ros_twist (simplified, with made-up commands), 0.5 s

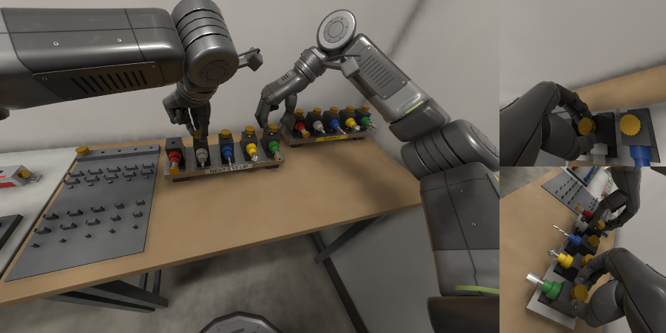R 580 -199 110, 0 0 -100, 4 100 0, 18, tips 15 29 124, 23 63 125, 6 62 125, -10 43 56, -22 42 51. L 579 -3 111, -1 1 -100, -90 -43 0, 19, tips 16 -29 124, 24 -63 126, 7 -62 125, -10 -43 56, -22 -42 51. Base. Head -15 31. Camera 221 -25 359, 66 -22 -72, -24 -97 7

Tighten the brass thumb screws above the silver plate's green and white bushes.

right_twist: {linear: {x: -0.001, y: 0.000, z: -0.002}, angular: {x: -0.01, y: 0.00, z: -1.73}}
right_gripper: {position: 0.003}
right_thumb: {thumb_x: -0.001, thumb_y: -0.012, thumb_z: 0.004}
right_index: {index_x: 0.000, index_y: 0.004, index_z: 0.001}
right_middle: {middle_x: 0.001, middle_y: 0.004, middle_z: 0.002}
right_ring: {ring_x: 0.000, ring_y: 0.000, ring_z: 0.000}
right_little: {little_x: 0.000, little_y: 0.000, little_z: 0.000}
left_twist: {linear: {x: 0.000, y: -0.001, z: -0.002}, angular: {x: -0.02, y: -0.01, z: -1.73}}
left_gripper: {position: 0.004}
left_thumb: {thumb_x: 0.000, thumb_y: 0.000, thumb_z: 0.000}
left_index: {index_x: 0.000, index_y: 0.000, index_z: 0.000}
left_middle: {middle_x: 0.000, middle_y: 0.000, middle_z: 0.000}
left_ring: {ring_x: 0.000, ring_y: 0.000, ring_z: 0.000}
left_little: {little_x: 0.000, little_y: 0.000, little_z: 0.000}
cmd_vel: {linear: {x: 0.000, y: 0.000}, angular: {z: 0.000}}
head: {pan: 0.00, tilt: 0.00}
